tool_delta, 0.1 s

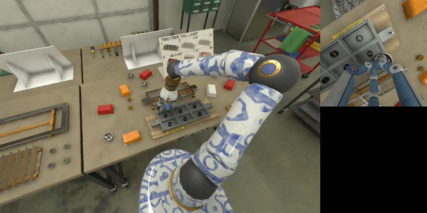R 29 600 457, -14 99 -5, -77 -8 63, 0, tips 0 -5 147, 8 5 146, -6 4 146. Base. Camera 1547, 0 79 61, 100 0 0

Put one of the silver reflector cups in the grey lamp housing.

R482484513501500500501t500511494i487492492m512492492 B500500500
